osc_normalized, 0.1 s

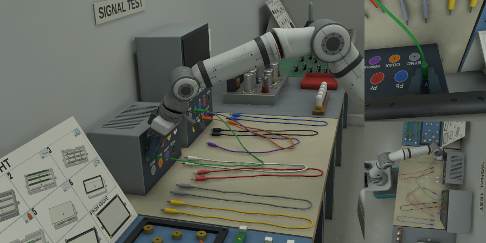R 741 126 118, 46 -7 -88, 16 99 0, 11. Camera 380 1316 631, 21 -92 -33, -98 -20 -7

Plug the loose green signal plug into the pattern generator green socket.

[0.009, -0.001, -0.001, 0.000, 0.000, 0.000, 1.00]
